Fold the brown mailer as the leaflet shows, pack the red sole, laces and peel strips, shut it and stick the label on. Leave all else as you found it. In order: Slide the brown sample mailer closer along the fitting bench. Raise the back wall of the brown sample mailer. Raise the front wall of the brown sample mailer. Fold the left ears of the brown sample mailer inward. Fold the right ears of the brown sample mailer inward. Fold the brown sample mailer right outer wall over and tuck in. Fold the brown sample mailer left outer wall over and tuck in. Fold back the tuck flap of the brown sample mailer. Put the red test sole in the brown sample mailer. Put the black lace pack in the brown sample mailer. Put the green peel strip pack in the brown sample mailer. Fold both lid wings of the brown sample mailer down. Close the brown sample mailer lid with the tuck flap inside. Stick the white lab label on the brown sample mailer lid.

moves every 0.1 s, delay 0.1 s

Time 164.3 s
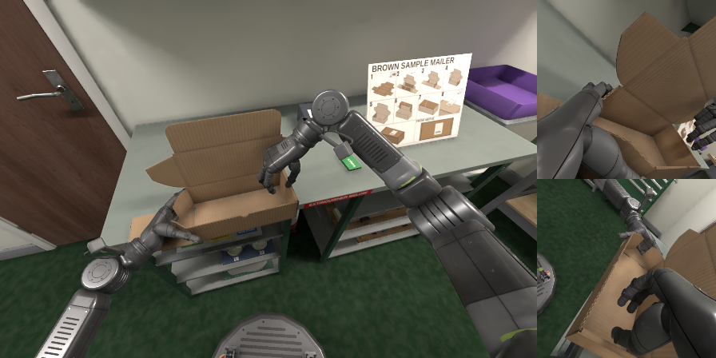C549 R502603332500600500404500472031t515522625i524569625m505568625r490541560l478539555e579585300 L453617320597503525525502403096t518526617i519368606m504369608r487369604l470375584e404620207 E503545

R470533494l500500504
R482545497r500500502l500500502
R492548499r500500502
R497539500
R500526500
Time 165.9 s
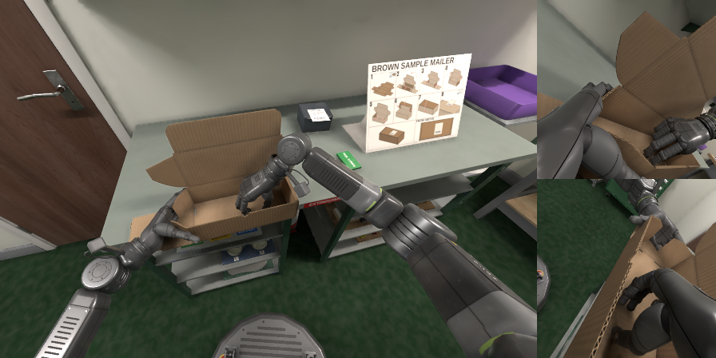C549 R491626329500600500404500472030t516524624i524569625m506569625r490540566l478539559e574596296 L453617320597503525525502403096t518525618i519367605m504369608r487368604l469374582e404620208 E503545

L498497501499500497500t499506497
L489497499498499502500t499506494i501502501r500501500l499499498
L478498499497498507500t499510491i502503502l500498498e475480496
L472498498496498511500t499512488l501501502e468473496
L471499499496498513500t496506493i501501501l501501502e468471497
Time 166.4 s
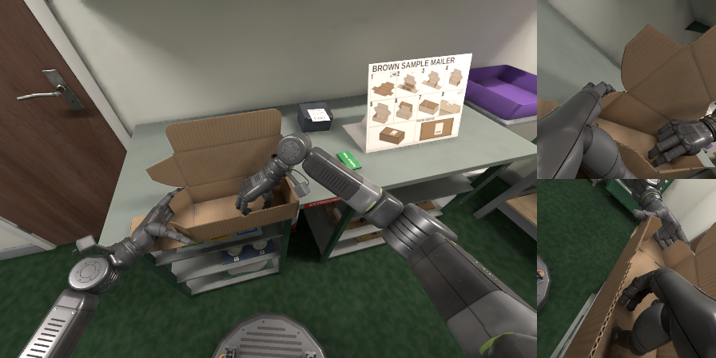C549 R491626329500600500404500472030t516524624i524569625m506569625r490540566l478539559e574596296 L446616319596511526526500403096t517536609i521370607m504369608r487369604l468373580e397614206 E503545

Rt497502500i500501501 L472499498496499513500t497501497l501502503e471472497
L474499499497499512500
L484499500498499508500t499499500
Rt497503500 L494499501t501499500
hold
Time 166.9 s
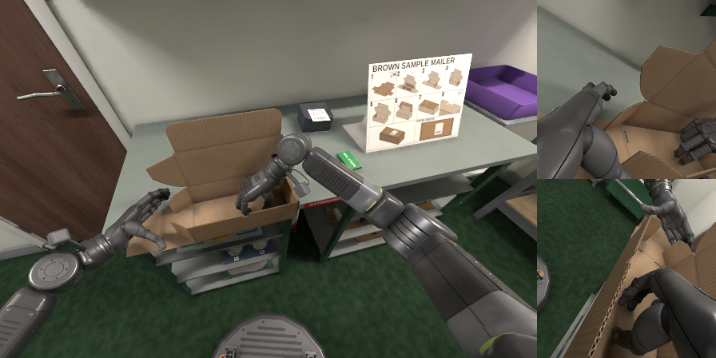C549 R491626329500600500404500472030t516523625i524568626m506569625r490540566l478539559e574596296 L436616318592527527528500404096t514537606i521370607m504369608r487369604l469375583e387603205 E503545

L501500501
Rt497503500i500502500
Lt500495505i500506505m500506505r500506505l502505506
Ri500502500 Lt500489510i500512510m500512510r500512510l503510511
L502501501t500489509i500513510m500512510r500513510l502510511
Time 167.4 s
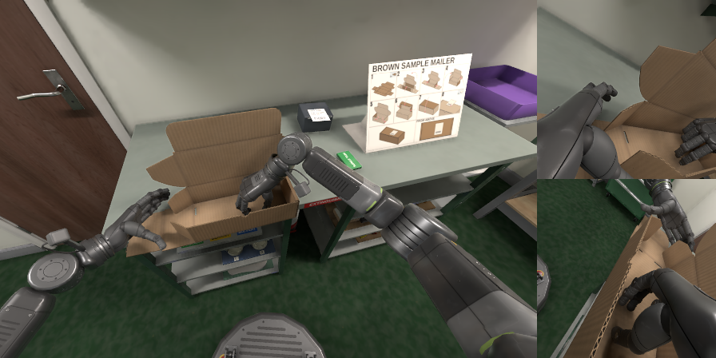C549 R491626329500600500404500472030t516524625i524569625m506569625r490540566l478539559e574596296 L436616318592527527528500404096t515532610i521375612m504374613r487374609l471379588e387604205 E503545

Rt496503499 Lt500491507i500513509m500513509r500513509l501511510
Lt500493504i500513508m500513508r500513508l500512509
L502500501i500512507m500513507r500512507l500511508
Lt500496502i500513505m500512504r500512504l500510506
Lt500495503i500513503m500512502r500512502l500509505
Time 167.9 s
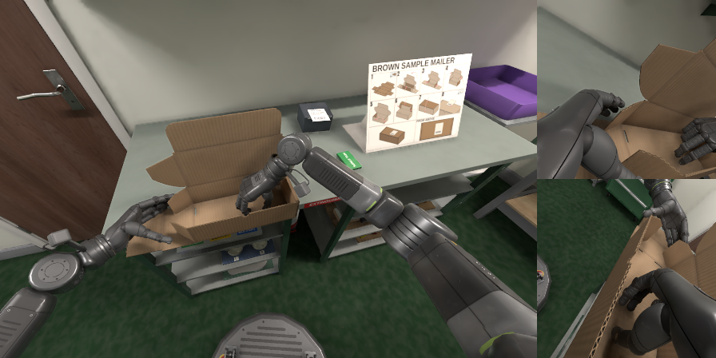C549 R491626329500600500404500472030t515524624i523569625m506569625r490540566l478539559e574596296 L436616318592527527528500404096t515520619i521395624m504394625r488394621l472396602e387604205 E503545

Lt500493504i500510501m500512500r500512500
Lt500492504i500507500m500511500r500512500
Lt500489504i500498500m500511500r500511500
Lt500488502m500512500r500512500
Lt500490501m500499500r500512500
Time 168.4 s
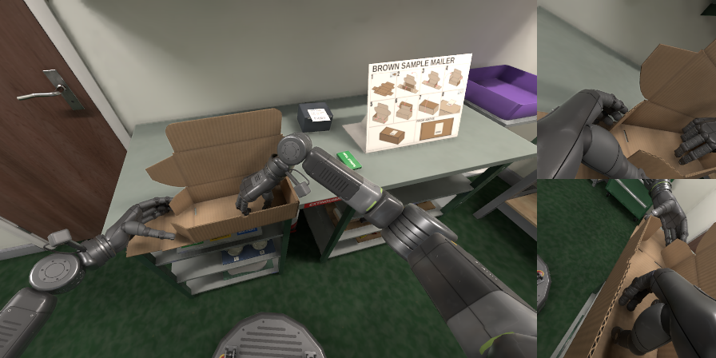C549 R491626329500600500404500472030t515524624i523569625m506569625r490540566l478539559e574596296 L436616318592527527528500404086t515507624i521401625m504411626r488412622l472402606e387604205 E503545

Lt500491500r500510500
Rm501500501 Lt500489500r500505500l500492496
Rt496504500i501502501 Lt500488500r500499500
L501499502t500488500l500493496
Rm500501500 Lt500489500
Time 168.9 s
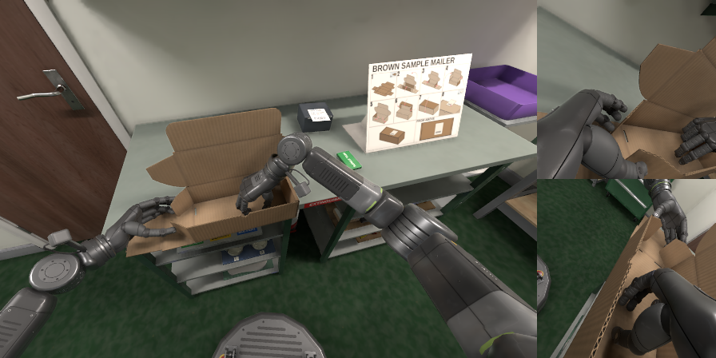C549 R491626329500600500404500472029t514525625i524569626m507569626r490540566l478539559e574596296 L436616318592527527528500404071t515489624i521400625m504407626r488418622l472395602e387604205 E503545

Rt497503499 Lt500495500i500506501m500503500r500492500l500501501
L502500501t500497500m500504500r500493500l500501501
Ri500503500 Lt500498500i500506501m500505500r500495500
Lt500497500i500504500r500501500
Rt498502500 Lm500504500r500501500l500501500
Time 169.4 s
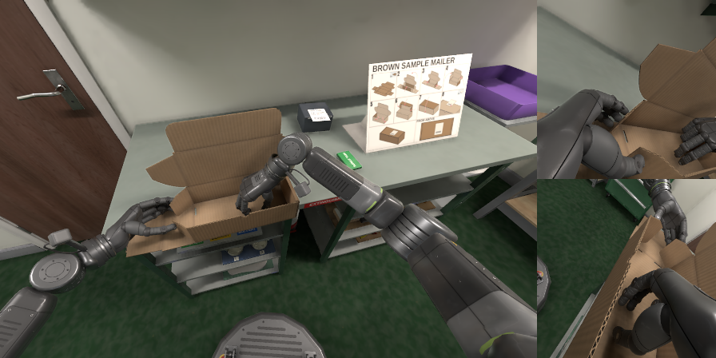C549 R491626329500600500404500472029t514525624i524569625m507570625r490540566l478539559e574596296 L436616318592527527528500404061t515485624i521407626m504411626r487412622l472397603e387604205 E503545

Rt499502500 Lt500497500i500503500
L501499501m500503500r500501500l500501501
Rm499499500 Lt500497500i500503500m500503500l499502501
Lt500497499
Rt500501500 Lm500503499l500499499
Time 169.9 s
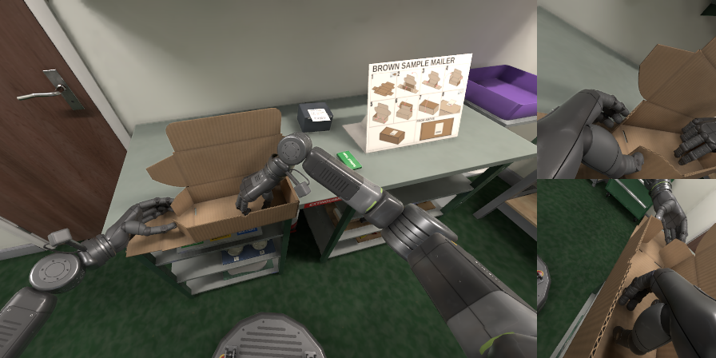C549 R491626329500600500404500472029t514525624i524569625m506569625r490540566l478539559e574596296 L436616318592527527528500404055t515482624i521410626m504414626r488414622l472401605e387604205 E503545

L502500502t500497499i500503499m500503499r500501500l500494497
Lm500503500l500493496
Rm501500500 L502499502t500498500m500503500
Rt501501500 L503499501t500497500i500503500m500503500l499500500
L505499502t500497500m500504500r500501500l500501501
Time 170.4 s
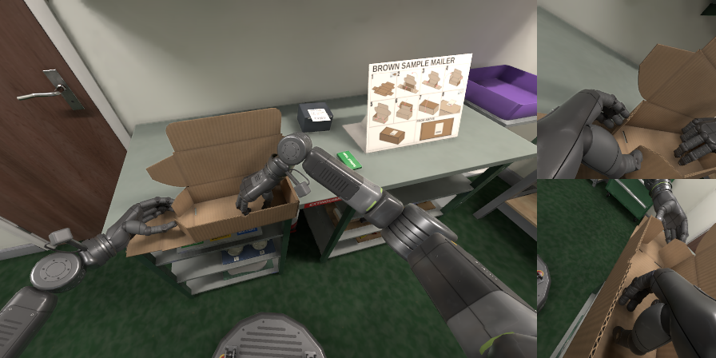C549 R491626329500600500404500472029t514525624i524569625m506569625r490540566l478539559e574596296 L437616318592527527528500404049t515479624i520413625m504417625r488415622l472397603e387603205 E503545

Rm500501500 L505499502t500497500i500503500l500501501
Rt501500500 L505499502t500497500m500503500
L506499502
Ri499502500 L506499502l500501500
Rt502500501i499503501 L505499502r500501500
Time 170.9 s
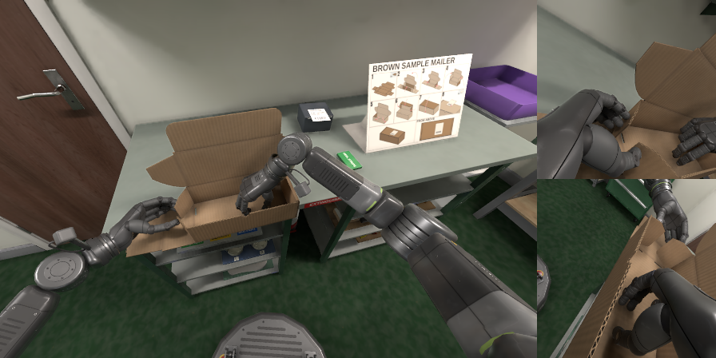C549 R491626329500600500404500472030t514525624i524569625m506569625r490540566l478539559e574596296 L439616319592527527528500404042t515475624i520416625m504421625r488415622l473399604e386603206 E503545

L504499502l499501501
Ll499502501
hold
Lr500501500l500499500
Rt502500500i500502500 L502500501
L503500502
Ri501502500 L511501504l500501500
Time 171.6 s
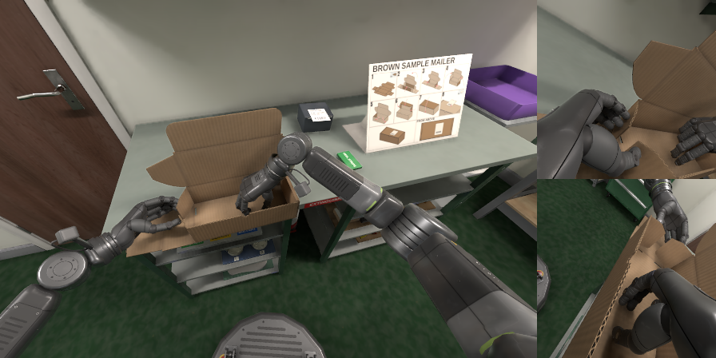C549 R491626329500600500404500472030t514525624i523570625m506570625r490540566l478539559e574596296 L439616319592527527528500404042t515475624i520416625m504421625r488417622l472402606e386603207 E503545

L520501507r500501500l500501501
Rt503500500 L526501508i500504500m500503500l500501501
L526501508l500501500
Ri500501501 L518501505r500501500l499500500e488490516
L509500503t500502500m500502500l499501500e493493509
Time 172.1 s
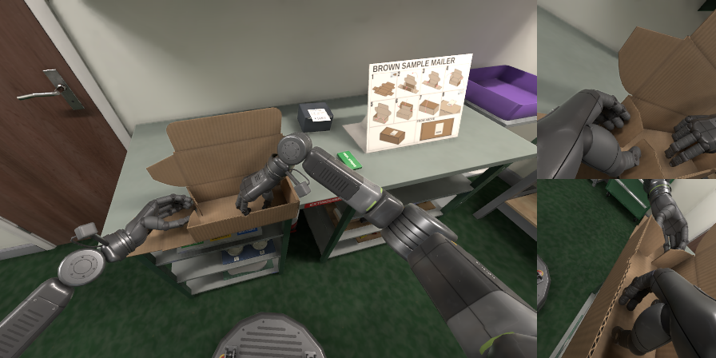C549 R491626330500600501404500472030t515524624i524570625m506570625r490540566l478539559e574596296 L448616322592527527528500404038t515475624i520419625m504423625r488418622l473406607e381600214 E503545

Rt502500501 Lt500504500i501499500m500501500l499501501e497496503
Lt500505500
Lt500505501m500499500l500501500
Lt500505501i500498500l500502501
Ll500503501
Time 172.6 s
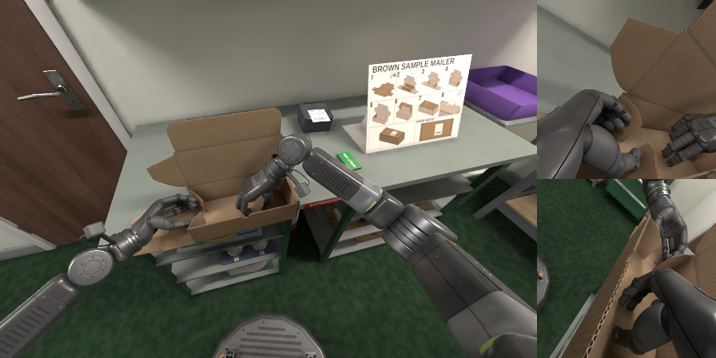C549 R491626330500600500404500472030t515525625i524569626m506570625r490540566l478539559e574596296 L449617322592527527528500404041t515478624i521420625m504424625r488418622l472409608e380599215 E503545

hold
Lt500503500i500498500l500501500
L503500501t500504500i500497500m500499500r500499500l500499500
Ri500501500 L506500502t500511501i500493501m500493501r500495500l500496499
L510501503t500519501i500489501m500484501r500488500l500494498
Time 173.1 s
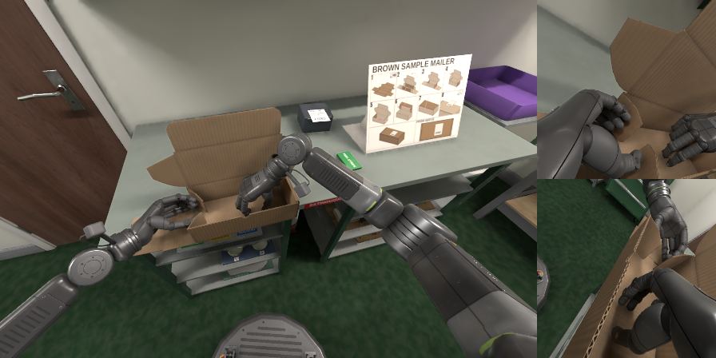C549 R491626330500600501404500472030t515524625i524569626m506570625r490540566l478539559e574596296 L450617322592527527528500404046t515481624i521418625m504422625r488417622l472409609e380599215 E503545

L512501503t500521500i500488500m500482500r500486500l500493497
L512502503t500519499i500488499l500495498
Ri500501500 L512502504t500515498i500493499m500491499
Rt502499500 L511501505t500512499i500497500m500493500
Lt500508499m500494500
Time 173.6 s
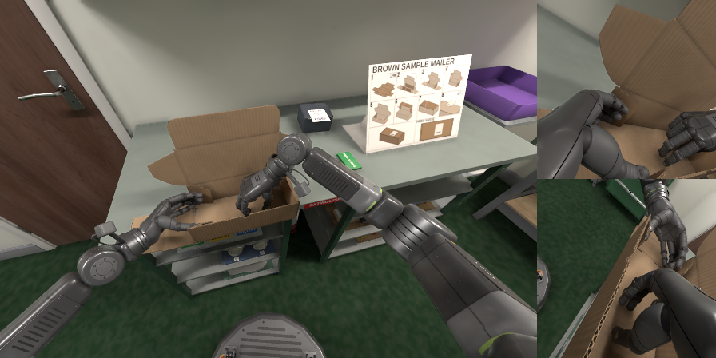C549 R491626330500600501404500472030t515524625i524569626m506570625r490540566l478539559e574596296 L454618323592527527528500404083t515503624i521403625m504406625r488403622l472403606e385606216 E503545

Li500501500m500493499
Lm500495499
Lt500497501i500503501m500498500
Lt500491501i500505501m500501500
Li500504501
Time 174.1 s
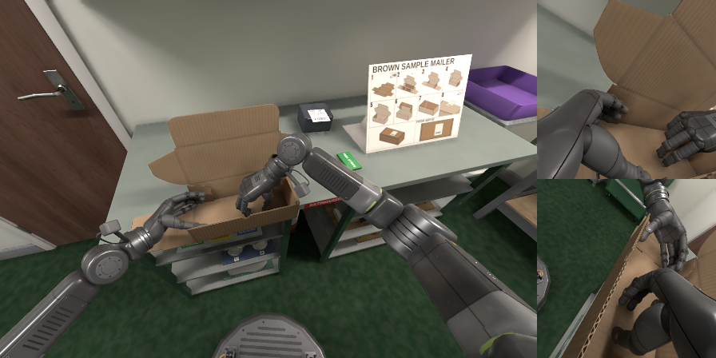C549 R491626330500600501404500472030t515524624i524569625m506570625r490540566l478539559e574596296 L455618324592527527528500404081t515502625i521406626m504406625r488403622l472403606e386607216 E503545

Rt503500500 L502500501t500492501i500504500
L497499499t500497500i500501500m500499500
L487498496t500501500i500499500m500498500
L478496494t500504499i500497500m500497500e479471495
L473496494t500505499e490482487
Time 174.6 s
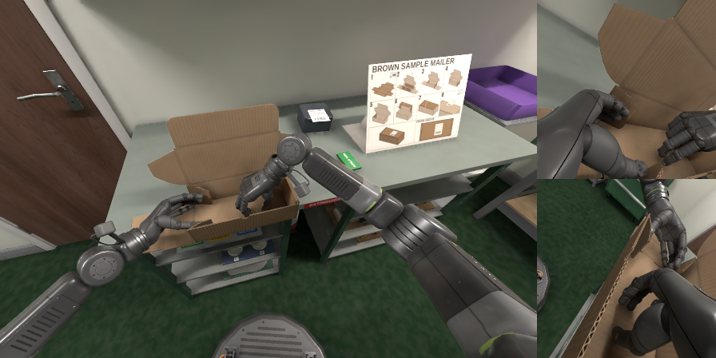C549 R491626330499600500404500472030t515524624i524569625m506570625r490540566l478539559e574596296 L450617322592527527528500404073t515495626i521408626m504407625r488403622l472403606e380599216 E503545

Rt501501500i500499500m500499500 L473495493t500505499i500497499m500498500e505498479
Rt501506499i500497499m500497499r500501498l501500499 L473495493t500504499e512506477
Rt501509499i500496499m500496499r500500497l501500497 L477495493t500505499i500497499m500498500e513508480
L486497496m500499500e509506488
Rt501507499r500500497 Li500499500e504503495
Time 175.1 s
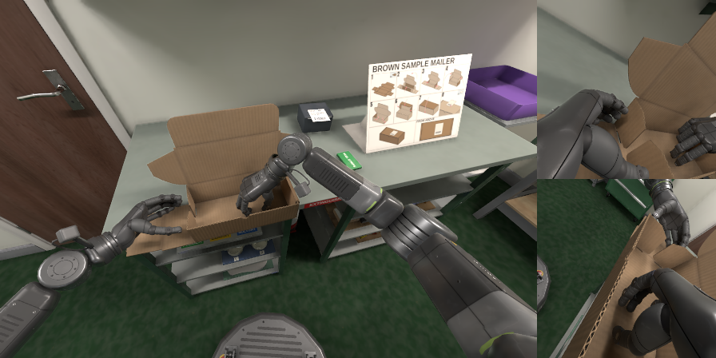C549 R492626330500600501404500472025t514526624i524566624m506566624r491540563l479539557e574596296 L438615319592527527528500404083t515502624i521404625m504404625r488403622l472403606e383600207 E503545

Rt501498501i500503501m500503501r500500502l500500502
Rt501497501
Rt501497501i500504501r500500502
Rt501497501r499500502l500500502
Ri500504501
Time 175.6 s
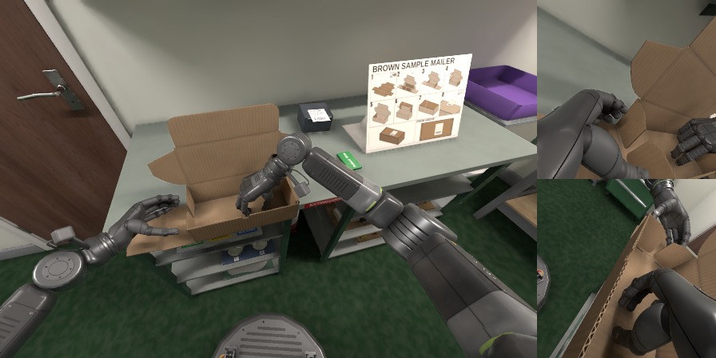C549 R491626330500600501404500472029t515524624i523568625m506569625r490540566l479539560e574596296 L438615319592527527528500404084t515503624i521404625m504404625r488403622l472403606e384600207 E503545

Lt500502500i501498500m501499500r500504500
Ri500504501 Lt500505500i502494500m501496500r500523495l501514504
Lt500508499i502492499m502492500r501552473l505544497
Lt500507499i502495500m502491500r502551456l507558473
Ri501504501 Li501496499r501530453l505541454
Lr501509471l502516459
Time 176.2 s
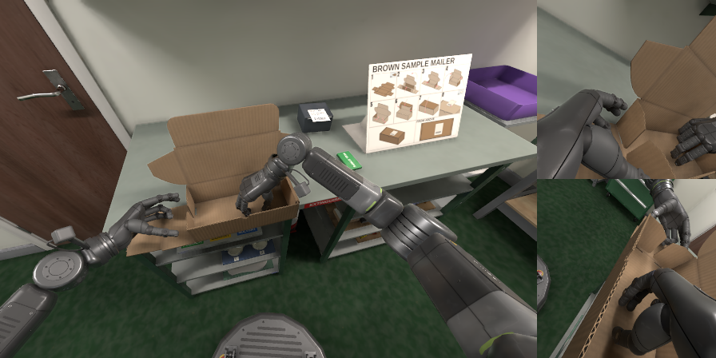C549 R491626330500600501404500472029t514524624i523568625m506569625r490540566l479539560e574596296 L438615319592527527528500404096t515512623i524395625m506395626r489460580l479461583e384600207 E503545

Rt502498501 Lr501501487l500500477
Ri501505501 Lr501500495l501500495
L498495494500500502500t500496501i500508501m500504500l500499497
L492482478500499508500m500505500
L487470462500498512500i500507501r500500499
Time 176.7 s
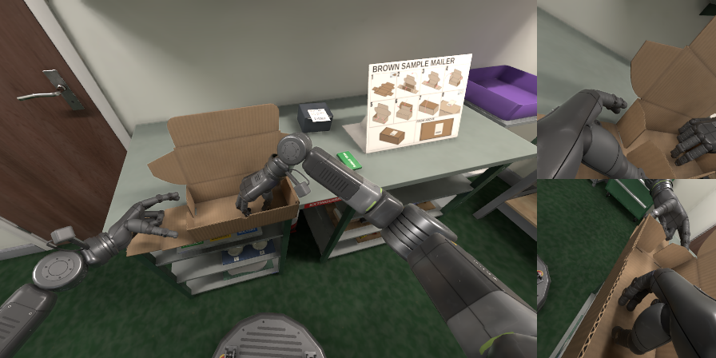C549 R491626330500600501404500472029t515525625i524569626m506569625r490540566l479539560e574596296 L438614317592529527528501404096t515510624i524399625m506396626r490460567l479461561e383596203 E503545

L485464454501499514500t500494501i500503500m500504500l500500499e514472447
Ri500504500 L485468455503499515500m500505500e534494446
L486478462507500515500e543509454
L488490471511502515500t500495501i500503500m500502500r500500499l500500499
L490499480514504513500t500501500i501500500r499500500
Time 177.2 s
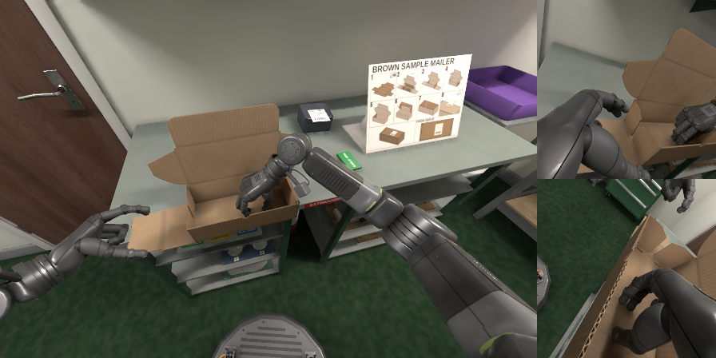C549 R491626330500600501404500472031t514525625i524572625m506569625r490540566l479539560e574596296 L430601298582548531529513405085t515503625i523404625m506403625r490460566l479461560e395591181 E503545

Rt502497500i500501500 L492506486516505513500t500498500i500501500m500502500
Ri500500501 L493510490517505512500t501493501i500503501m500505500r500499498l501500498
Rt503497500i500499500 L494511491517506512500t501486501i499507501m500507500r500500497l501500497
L494512492517506511500t500504499i500498500m500499500r500500501l500500501
Rt503499501 L494512492516505512500t500507498r500500502l500500502
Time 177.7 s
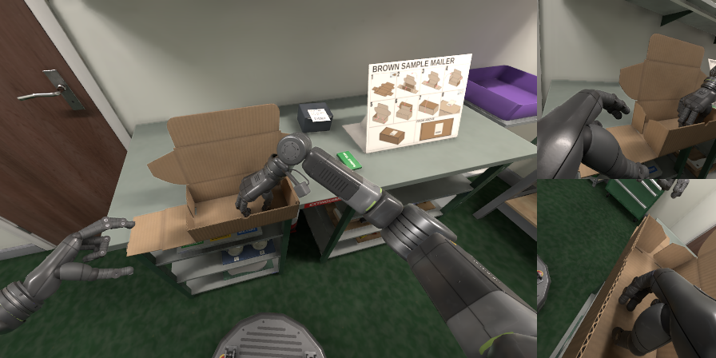C549 R491626330500600501404500472032t514523624i524571625m506569625r490540566l479539560e574596296 L425605291573555539515543411070t515494626i523409626m506408625r490460564l479461557e413604178 E503545

Ri500499500 L493512492516505512500r500500502l500500502
L493512491517505512500
Ri499498500 L493512491517505512500t500501500
L494512491517505512500
Ri499497500 L494512492516505512500
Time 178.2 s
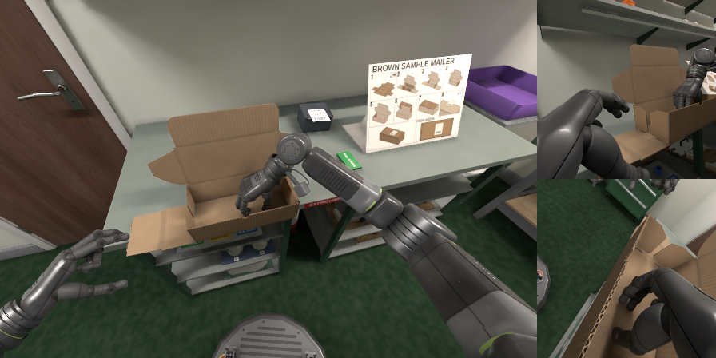C549 R491626330500600501404500472031t514524624i524571626m506569625r490540566l479539560e574596296 L421611286566556550498568426084t515503624i524404626m506404625r490460566l479461559e425613181 E503545

L494512492516505511500
L494513492516505512500
Rt504500500 L494514492517505512500
Ri500497500 L495516492517503511500
L497520494517500509500
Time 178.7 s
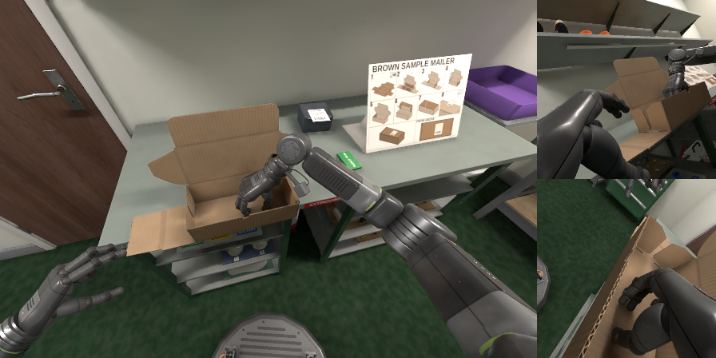C549 R491626330500600501404500472031t515523624i524570626m506569625r490540566l479539560e574596296 L417618282559552562476584451084t515503624i524404626m506404625r490460566l479461559e431619186 E503545

L501527497516494506500
L505532500515489503500e534509508
Rt504501500i500497499 L509534503512485499500e534503501
L510535505511483496500e528499498
Rt504502500 L511535506510483495500e525499499
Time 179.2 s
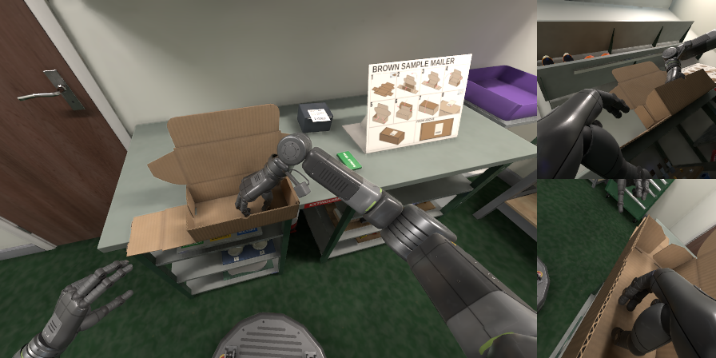C549 R491626330499600500404499472031t515523624i524569626m506569625r490540566l479539560e574596296 L418631282546538580479592468084t515503624i524404626m506404625r490460566l479461559e446622189 E503545

L510535508509483495500e521501503
Rt504501501 L509534515509483495500e516505509
L506529526508485496500e504509514
Ri499500500 L500518542505490498500e484512518
Ri500501500 L495503546502497500500e469509515
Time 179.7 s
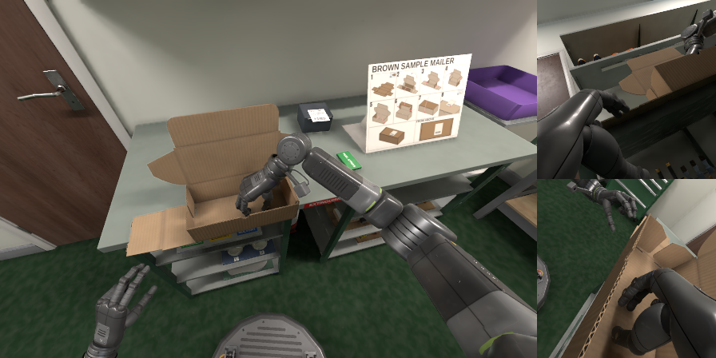C549 R491626330500600501404500472028t515525624i524567625m506569625r490540566l479539560e574596296 L421646290525521595495598479084t515503624i524404626m506404625r490460566l479461559e450625194 E503545

Ri500502500 L495485531500505500500e471504507
Rt503499500 L497473512499510500500e477498498
L498467502499512500500
L499466501499513501500
Rt503499501 L502467503498516502500
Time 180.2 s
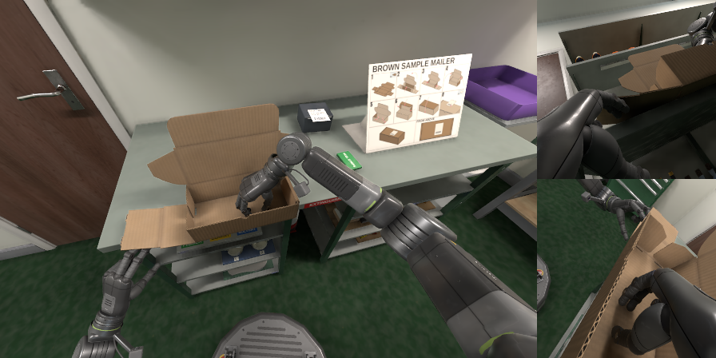C549 R491626330500600501404500472029t515525624i524569625m506569625r490540566l479539560e574596296 L419637300535521591493598480084t515503624i524404626m506404626r490460566l479461559e437625194 E503545

Ri500501501 L504469504496518502500
L505470505495519502500
L507471506495519503500e462493507
L510473508496519504500e466495513
L512476510496519504500i500497499
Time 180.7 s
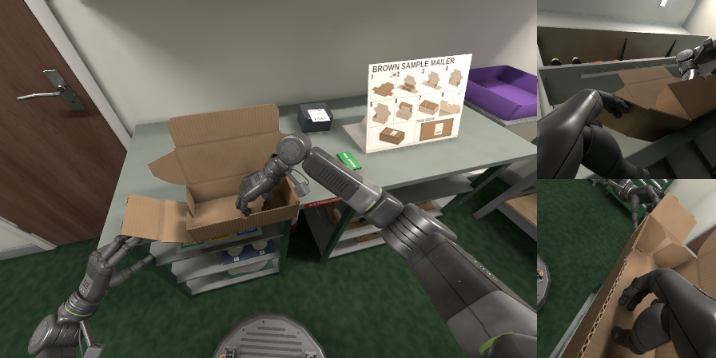C549 R491626330500600501404500472029t515524625i523568625m506569625r490540566l479539560e574596296 L422623301559529575482596477083t515503624i523405626m506404625r490460566l479461559e419621196 E503545

Rt503499500 L512477510496519504500
L513478511496519504500
Rt502499500 L515480513496518504500
Ri501502500 L517482515497518505500
L518484516497518505500i501498500
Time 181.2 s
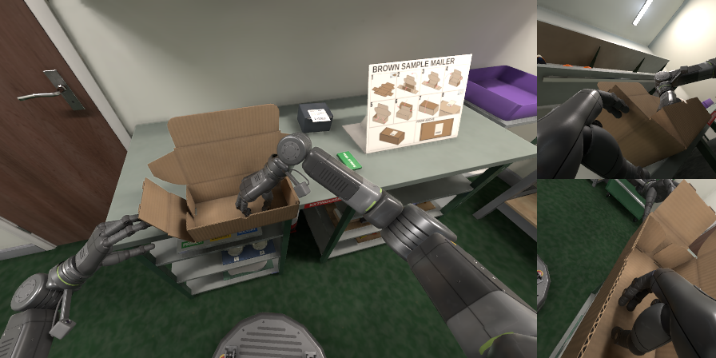C549 R491626330500600501404500472030t515524624i523568625m506569625r490540566l479539560e574596296 L429613305577538551469593479084t515503624i523404625m506404625r490460566l479461559e402618207 E503545

Ri501503500 L520486516497519506500e469490539
L522488518497519506500e471489543
L523491517498516505500e479491541
L527492515499509503500
Rt502499501i500502501 L530494512
